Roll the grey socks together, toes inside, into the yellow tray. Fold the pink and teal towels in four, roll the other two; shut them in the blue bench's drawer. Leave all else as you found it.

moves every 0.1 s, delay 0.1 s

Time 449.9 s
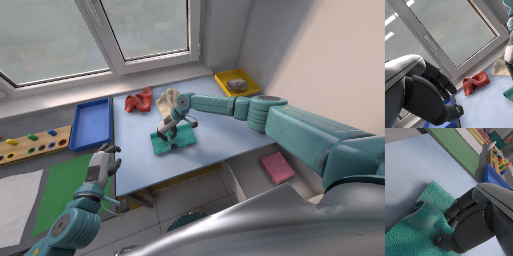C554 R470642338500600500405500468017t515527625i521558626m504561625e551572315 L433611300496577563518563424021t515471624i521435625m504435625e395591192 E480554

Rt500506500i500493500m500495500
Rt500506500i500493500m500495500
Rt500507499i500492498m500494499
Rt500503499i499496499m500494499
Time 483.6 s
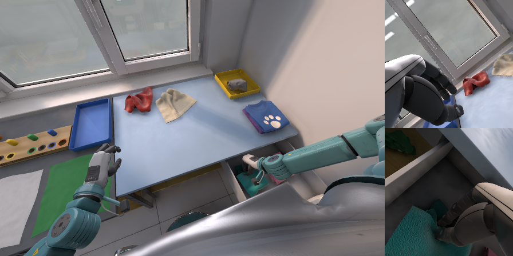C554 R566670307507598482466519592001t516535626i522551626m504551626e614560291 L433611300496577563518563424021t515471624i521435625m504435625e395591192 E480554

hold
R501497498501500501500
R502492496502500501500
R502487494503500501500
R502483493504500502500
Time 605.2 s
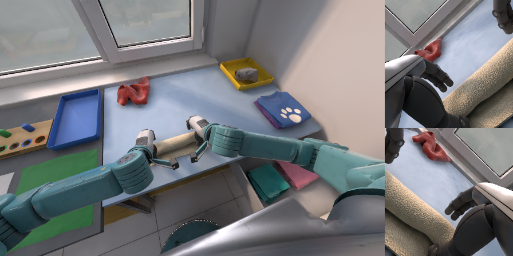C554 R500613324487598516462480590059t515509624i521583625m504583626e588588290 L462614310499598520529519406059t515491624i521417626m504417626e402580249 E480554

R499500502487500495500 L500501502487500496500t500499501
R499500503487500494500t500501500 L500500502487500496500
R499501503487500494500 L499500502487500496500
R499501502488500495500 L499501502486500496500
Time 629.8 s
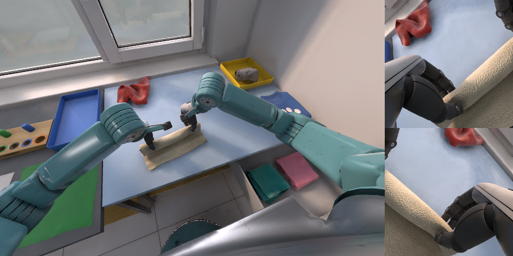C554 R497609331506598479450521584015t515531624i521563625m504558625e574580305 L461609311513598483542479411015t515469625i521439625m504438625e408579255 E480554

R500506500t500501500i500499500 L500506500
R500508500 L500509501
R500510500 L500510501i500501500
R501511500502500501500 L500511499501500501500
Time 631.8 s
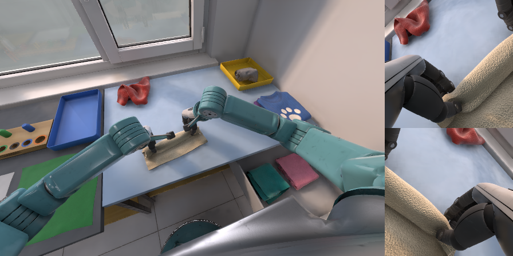C554 R497616330503599484449515585007t516536624i521560624m504556624e577583301 L461616311511599489542485411008t515465624i521443625m504442624e408582252 E480554

R501502499 L501503498
R501502498 L501503498
L501503498
L501503498
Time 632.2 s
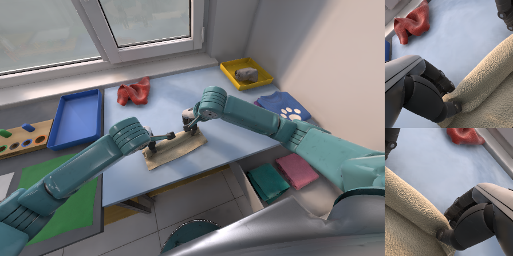C554 R497616330503599484449515585007t516536624i521559624m504556625e578583301 L462616310511599489542485411008t515465624i521443625m504442624e408582252 E480554

R501502499 L501503498
R502502498 L501503498
L501503498
L501503498
R501502499 L501503498
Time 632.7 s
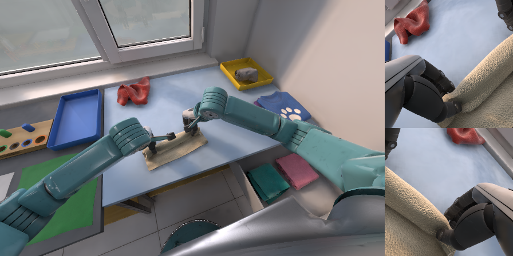C554 R497616329503599484449515585007t516536624i521560624m504556625e578583301 L462616310511599489542485411008t515465624i521443625m504442624e409582252 E480554

hold
hold
L500503499
R500502502498501499500 L499503502498501500500
R499502505497503498500 L498502506497502499500
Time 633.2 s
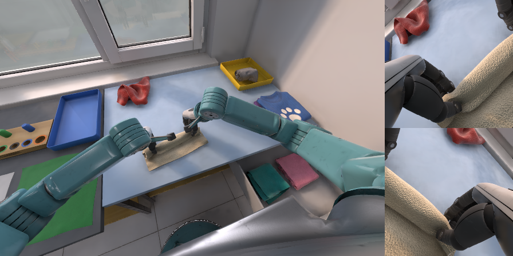C554 R497616329503599484449515585007t516536624i521560624m504556625e578583301 L462616310511599488542485410007t515465624i521443625m504442624e409583252 E480554

R498502509496504497500 L496502512496503498500
R497501512494505497500m500496499 L495502516495504498500
R497501512493506496500 L495502518494505498500
R497500512492506496500 L494501518494505498500
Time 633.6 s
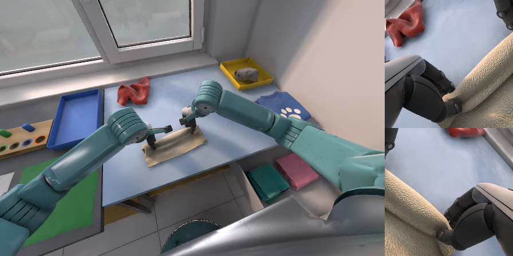C554 R496616333505597477455523586007t515535624i521559624m504555625e574582303 L461616315513597482537478410007t515465624i521444625m504443624e409581254 E480554

R497500510491505496500t501512496i500494498 L494501518492505497500
R497500508491504496500 L494501517489505496500
R498500506492502496500 L495500514490504496500
R498500504494501497500 L497500509492503497500
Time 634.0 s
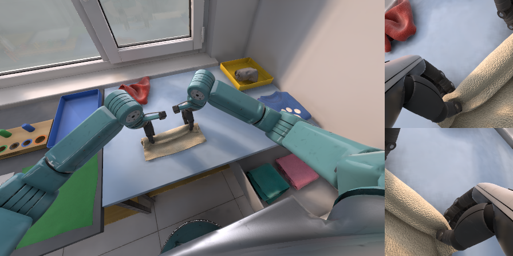C554 R495615336509593465462536585006t515535624i521558624m504555625e567580306 L458616321515593468530465411006t515466624i521445625m504444624e411577259 E480554

hold
hold
L500500501500500500500
hold
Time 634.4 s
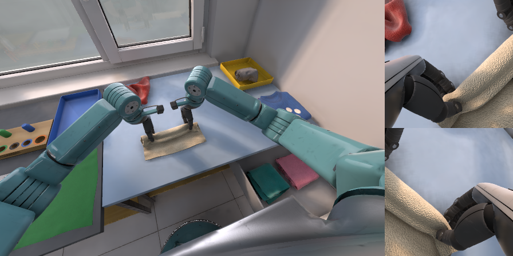C554 R495615336511591461464540584006t515535624i521558624m504555625e564579307 L458615322516591463527460413006t516466624i521445624m504444624e412575261 E480554

hold
hold
R500499502501501500500t501508497i500498499m500499499 L499499501501500500500t501491497i499503499m500499500
R499498504502501501500t500494501i500511502m500513502 L499497503502500500500t500505500i500489501m500487502
R499497504503500501500t500477501i500524502m500527501 L499497504503500501500t500522501i500475502m500475502
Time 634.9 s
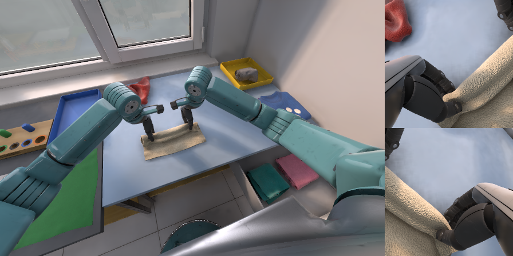C554 R495615336511592461464540584006t515535624i521558624m504555625e565579307 L458615323516591463527460413006t516466624i521445625m504444624e412575262 E480554

R499497504503500501500t500472501i500524501m500529500 L499497504504500501500t500528501i500472501
R498498504503500502500t500477500i500519500m500520499 L499498503504500501500t500523500i500478500m500484500
R498498504503500502500t500489499i500509499 L498499503503500501500t500511499i500490499m500490499
R499499503503500501500 L498500504503500501500e497497500
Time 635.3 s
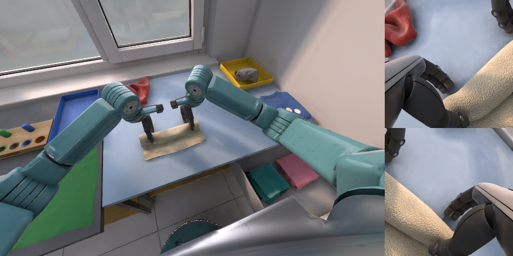C554 R494614338508593465463535586059t515510625i521583626m504584626e565579308 L457614324515593468528465411058t515490625i521416626m504418626e412574261 E480554

R499500503503500501500 L499500504503500501500
R499501503503500501500 L499500503503500501500
R499500503503500501500 L499500503503500501500
R499500503503500502500 L499500503503500501500
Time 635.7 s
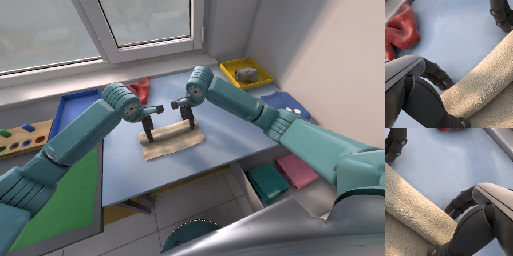C554 R494614340507595470463531588065t515507624i521587625m504587625e566579307 L457614326514595472528469409066t515493624i521413626m504412625e411574261 E480554

R499500503503500502500 L499500503503500501500
R499500504503500501500 L499501503503500501500
R498500504503500501500 L498501503503500501500
R498500503503500501500 L498500503503500501500
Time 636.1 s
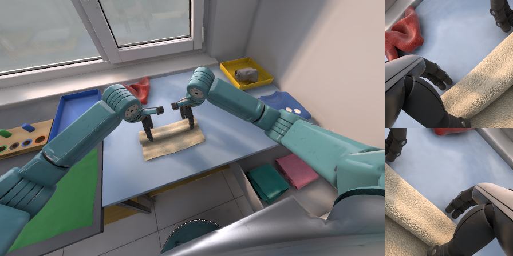C554 R493614342505596474462526589066t515507624i521587625m504587625e566580307 L456614328512596476529474408066t515494624i521413626m504412625e411574261 E480554

R499501503503500501500 L499500503503500501500
R499501503503500502500 L499500503503500501500
R499500503503500502500 L499500504504500501500
R499500503503500501500 L499500504504500501500
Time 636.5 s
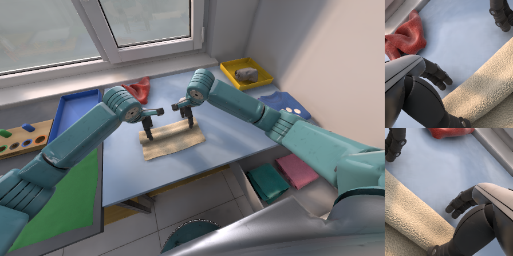C554 R493614343503597478462522590066t515506624i521587625m504587625e567580306 L455614329511597480529478407066t515494624i521413626m504412625e410574260 E480554

R499500503503500501500 L499500503503500500500
R499501502502500501500
hold
hold
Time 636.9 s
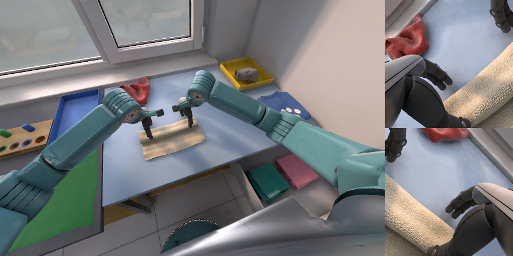C554 R492614344501598482461518591066t515506624i521587625m504587625e568580306 L455614330510598484529482406066t515494624i521413626m504412625e410575260 E480554

hold
L500492498503501501500
L499483497506503502500
L494480496509507503500
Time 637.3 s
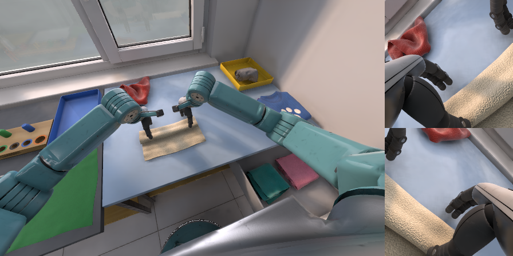C554 R492614344501598482461517591066t515506624i521587625m504587625e568580306 L455612330509599487528485405066t515494624i521413626m504412625e409575259 E480554

L490483497510510503500
L487489497511512502500
L486493498511512502500
L485494498511512502500
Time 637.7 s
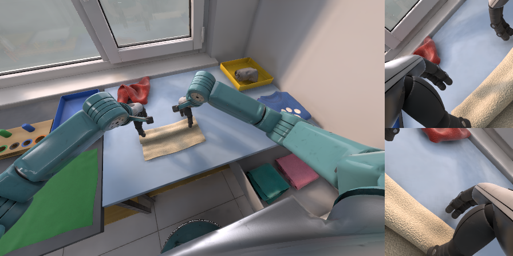C554 R492614344501598482461517591066t515506624i521587625m504587625e568580306 L450606329505600502514501401066t515494624i521413626m504412625e402574255 E480554

L485495498511513502500
L484495497511513502500
L484495498511512502500e478494478
L484497498510512501500
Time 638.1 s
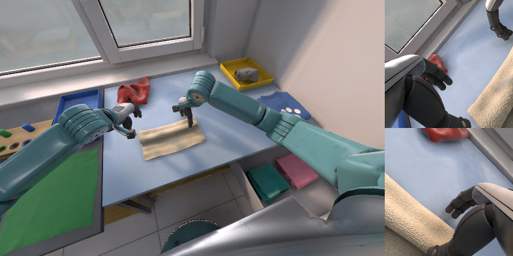C554 R492614344501598482461517591066t515506624i521587625m504587625e568580306 L444603329503598517495517402066t515494624i521413626m504412625e392573245 E480554

L483499498510513500500
L483501498509514498500
L483501497509514497500
L482502497509514497500
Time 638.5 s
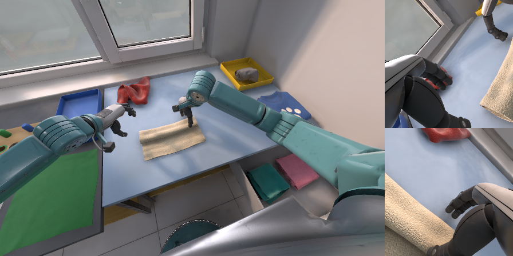C554 R492614344501598482461517591066t515506624i521587625m504587625e568580306 L437602329508595530477531408066t515494624i521413626m504412625e384570235 E480554

L482503497509514497500
L483502498508515496500
L484502498508514496500
L487501498507511497500
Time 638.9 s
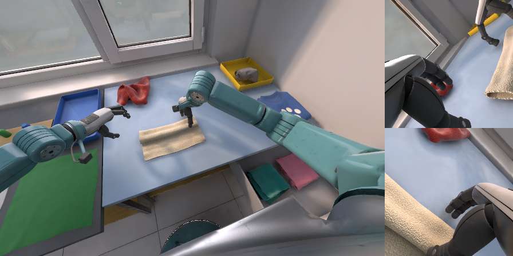C554 R492614344501598482461517591066t515506624i521587625m504587625e568580306 L430603328520590538460543419066t515494624i521413626m504412625e377564227 E480554

L489501499506507498500
L492500501e497489501
L496500501501501499500e499495501
Le500499501
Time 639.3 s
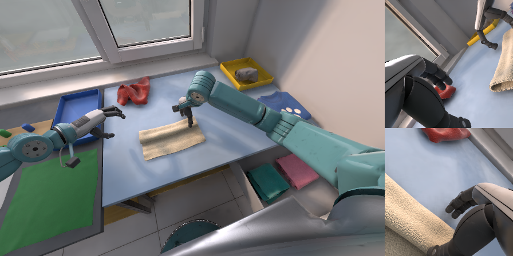C554 R492614344501598482461517591066t515506624i521587625m504587625e568580306 L426604328525587543455550426066t515494624i521413626m504412625e374556227 E480554

hold
hold
R501496499501500500500t500507500i500494500m500495500 L507500497498499501500t500493500i500505500m500505500e501503500
R501493499502500500500t500512500i500489500m500489500 L510500497496496501500t500488500i500510500m500511500e502507499
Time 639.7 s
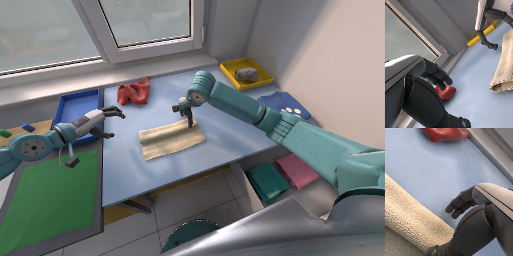C554 R492614344501598482461517591065t515507624i521587625m504587625e568580306 L426604328526587543455550426066t515493624i521413626m504412625e374555227 E480554

R501490498503500501500t500513500i500487500m500488500 L514499498495492502500t500487500i500511500m500512500e506519498
R500487497503500502500t500501500i500499500m500499500 L518498498493487502500t500494500e511528499
R501486494504500502500t500504500i500498500m500499500 L519498498492484503500t500497500i500502500m500501500e514530504
R503487491505500502500t500501500i500497500m500496500 L519497498492484503500t499500500i500503500m500502500
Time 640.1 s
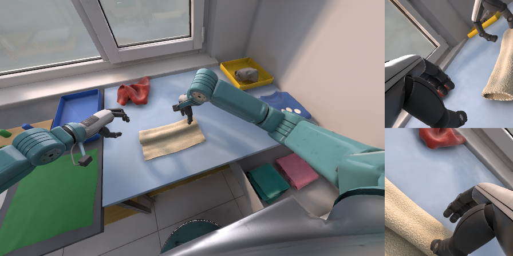C554 R492610344500599486461513591044t515518624i521576625m504577625e569580306 L432604326520590538461543418042t516481624i521424626m504424625e377562226 E480554

R504493487506500502500t500504500 L520498498492485503500t500497500i500504500m500504500
R505497485506500503500t499500500i500499500m500498500 L521497498492485503500t500498500i500503500m500501500
R505500483505500503500t500505500i500497500m500499500 L522498497492485503500t500501500m500501500
R505501483505500502500t500502500i500498500m500498500e514503492 L522500495492485503500t500499500i500502500
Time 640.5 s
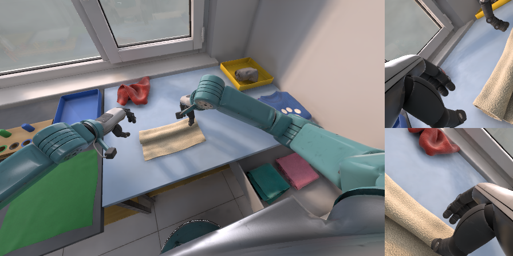C554 R494606338496600495461503592039t515519624i521574625m504574625e573581304 L441602325507595529482530406038t515480624i521428626m504426625e383571233 E480554

R505501482506500502500t500503500e513503492 L522502492492485501500t500494499i500505499m500503499
R506501482506500502500t500499500m500499500 L522505488493485499500t500498500i500500499m500502500
R505505484504500502500t499500500 L523507485493485498500i500498500
R504508487503500501500t499500500 L523507485493485498500
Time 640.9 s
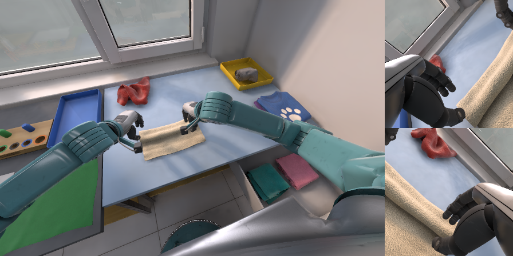C554 R496607331492600503461494592035t515521624i521572625m504572625e579583301 L450604320502598519504519402033t515477624i521430625m504428625e393577242 E480554

R504511488t500501500 L524507485493485497500
R504513489 L523508484493485497500
R503515492 L518514486495488498500
R502516494 L511524488497493500500
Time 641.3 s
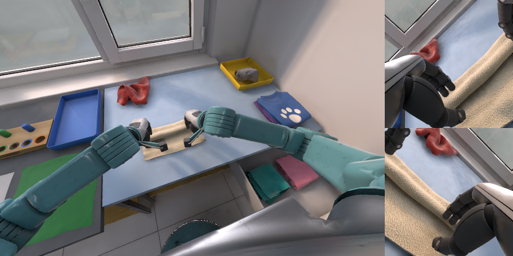C554 R498612326492600505461492592035t515522624i521572625m504572625e582586297 L460607314503599511526510404035t515478624i521428625m504428625e404583247 E480554

R501514496 L505527492e504509492
R501511498 L502522496e499505493
R501507500 L500513499
R500504500t500499500 L500506500
